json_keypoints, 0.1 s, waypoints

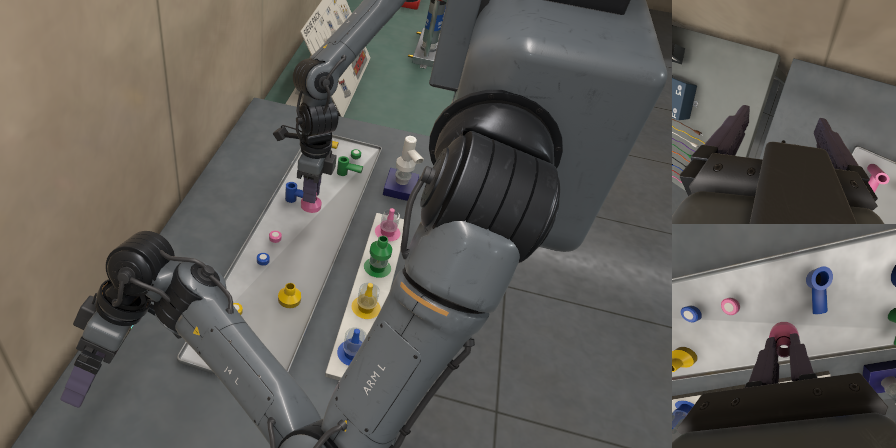R 345 -335 99, 0 0 -100, -3 -100 0, 19. L 502 298 221, 33 35 -88, 16 -94 -31, 94. Base. Camera 100 701 1010, 12 -72 -68, -96 -25 9
{"right": {"points": [344.5, -334.8, 218.5, 345.7, -315.2, 98.5, 344.5, -354.6, 98.5]}, "left": {"points": [462.4, 256.7, 326.6, 511.2, 244.7, 203.5, 493.0, 351.6, 238.8]}, "base": [0.0, 0.0, 0.000]}

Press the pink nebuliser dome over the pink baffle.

{"right": {"points": [319.3, -337.4, 227.5, 319.7, -327.4, 107.5, 319.1, -347.4, 107.5]}, "left": {"points": [462.1, 256.0, 326.3, 510.8, 244.3, 203.3, 492.5, 351.1, 238.7]}, "base": [-0.4, 0.4, 0.000]}
